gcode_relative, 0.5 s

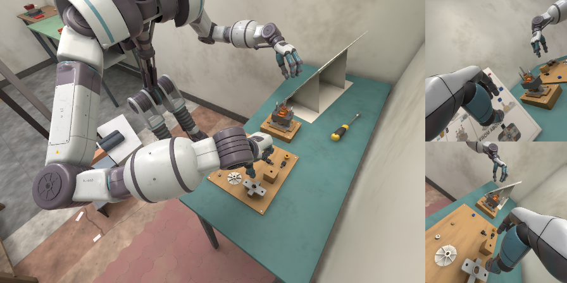R 632 -121 947, 14 8 -99, 0 100 8, 51, tips 21 9 153, 21 107 155, 8 54 93. L 498 394 958, 53 -31 -79, -67 41 -61, 40, tips 21 -28 153, 30 -89 155, 6 -89 154. Base. Camera 802 -479 1524, -48 45 -76, 78 62 -12

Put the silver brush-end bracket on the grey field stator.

T1 G91 G1 X7.5 Y-39.3 Z-55.5 A0.5 B8.8 C1.0 S51.5
T2 G91 G1 X0.0 Y0.0 Z0.0 A0.0 B0.0 C0.0 S40.9
